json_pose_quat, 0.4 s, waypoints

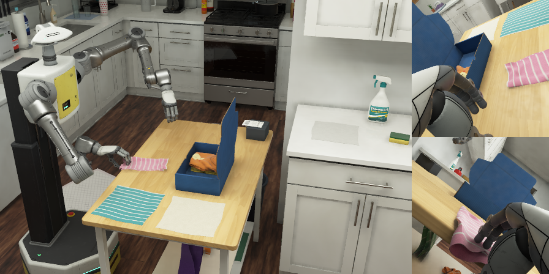R 393 -5 -3, 56 2 -83, 83 5 56, 48, tips 13 19 134, 25 83 135, 6 83 135, -11 83 132. L 574 232 172, 0 0 -100, -57 82 0, 40, tips 14 -23 134, 25 -79 135, 7 -79 135, -11 -79 131. Base. Camera 1264 -2031 1245, -19 87 -45, 98 21 0
{"right": {"position": [0.393, -0.005, -0.003], "rotation": [0.202, 0.658, 0.694, 0.209], "gripper": 0.048, "thumb": [0.013, 0.019, 0.134], "index": [0.025, 0.083, 0.135], "middle": [0.006, 0.083, 0.135], "ring": [-0.011, 0.083, 0.132]}, "left": {"position": [0.574, 0.232, 0.172], "rotation": [0.001, -0.300, 0.954, 0.001], "gripper": 0.040, "thumb": [0.014, -0.023, 0.134], "index": [0.025, -0.079, 0.135], "middle": [0.007, -0.079, 0.135], "ring": [-0.011, -0.079, 0.131]}, "base": [0.000, 0.000, 0.000]}

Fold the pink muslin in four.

{"right": {"position": [0.395, -0.004, -0.003], "rotation": [0.201, 0.659, 0.694, 0.209], "gripper": 0.036, "thumb": [0.014, 0.027, 0.134], "index": [0.025, 0.077, 0.135], "middle": [0.007, 0.077, 0.135], "ring": [-0.011, 0.075, 0.132]}, "left": {"gripper": 0.039, "ring": [-0.011, -0.078, 0.131]}}
